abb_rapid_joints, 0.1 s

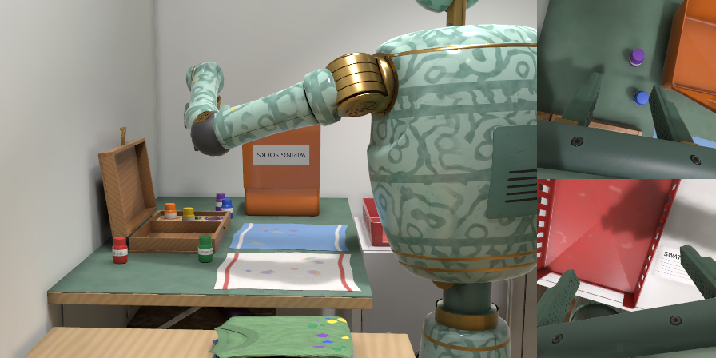R joints 60 63 -49 134 113 -123 105, 402 -274 155, 25 0 -97, -1 -100 0, 110. L joints 67 43 -39 83 92 -96 24, 643 307 192, 50 -24 -83, -48 -88 -4, 53. Torso joints 341. Base. Camera -1119 1011 399, 88 -44 -15, -45 -90 0
T_ROB_R: MoveAbsJ [59.7,63.4,-48.6,134.1,113.0,-123.4,104.7], vmax, fine, tool0;
T_ROB_R: g_MoveTo 110.0;
T_ROB_L: MoveAbsJ [66.7,43.1,-39.0,82.9,92.4,-96.3,23.7], vmax, fine, tool0;
T_ROB_L: g_MoveTo 52.5;
Set_torso [340.9];
Set_base [0.0,0.0,0.0];

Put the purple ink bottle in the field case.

T_ROB_R: MoveAbsJ [59.7,63.4,-48.6,134.1,113.1,-123.4,104.7], vmax, fine, tool0;
T_ROB_L: MoveAbsJ [70.0,34.9,-39.7,67.4,95.2,-96.4,7.5], vmax, fine, tool0;
Set_base [-0.2,0.1,0.0];
